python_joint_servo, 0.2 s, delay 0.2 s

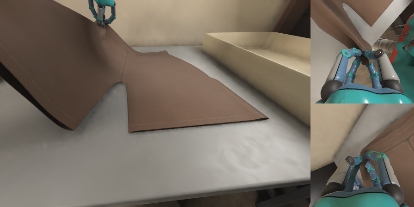R joints 86 28 -65 51 -115 60 65, 732 -122 940, 59 13 -80, -76 41 -50, 3, tips 0 -3 123, 13 0 122, 0 14 121, -8 0 124. L joints 85 50 -52 112 -68 87 -30, 369 80 1030, -15 -36 -92, -35 -85 39, 2, tips 0 10 122, 11 0 121, 0 -6 123, -10 0 123. Torso joints 378. Base. Head -29 40. Camera 153 -40 979, 67 -37 -64, -48 -88 0
right.servo_j([1.507, 0.487, -1.139, 0.884, -2.000, 1.047, 1.142])
right.gripper.move(0.003)
right.move_thumb(0.000, -0.003, 0.123)
right.move_index(0.013, 0.000, 0.122)
right.move_middle(0.000, 0.014, 0.121)
right.move_ring(-0.008, 0.000, 0.124)
left.servo_j([1.491, 0.874, -0.908, 1.947, -1.182, 1.526, -0.523])
left.gripper.move(0.002)
left.move_thumb(0.000, 0.010, 0.122)
left.move_index(0.011, 0.000, 0.121)
left.move_middle(0.000, -0.006, 0.123)
left.move_ring(-0.010, 0.000, 0.123)
torso.move(0.378)
base.move(0.000, 0.000, 0.000)
head.move(-0.501, 0.698)

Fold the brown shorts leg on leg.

right.servo_j([1.500, 0.501, -1.140, 0.898, -2.003, 1.045, 1.144])
right.gripper.move(0.000)
right.move_thumb(0.000, 0.022, 0.103)
right.move_index(-0.018, 0.000, 0.098)
right.move_middle(0.000, -0.017, 0.099)
right.move_ring(0.028, 0.000, 0.092)
left.servo_j([1.492, 0.867, -0.909, 1.940, -1.182, 1.528, -0.531])
left.gripper.move(0.000)
left.move_thumb(0.000, -0.012, 0.106)
left.move_index(-0.018, 0.000, 0.097)
left.move_middle(0.000, 0.026, 0.093)
left.move_ring(0.025, 0.000, 0.094)
head.move(-0.499, 0.699)
